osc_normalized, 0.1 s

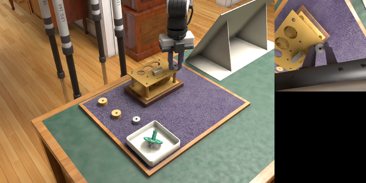R 766 19 111, 0 0 -100, 42 91 0, 23. Base. Camera 1427 -561 697, -66 41 -63, 56 83 -4

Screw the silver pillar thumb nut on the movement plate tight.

[0.000, 0.000, 0.000, 0.000, 0.000, 0.000, 0.30, 0.000, 0.000, 0.000]
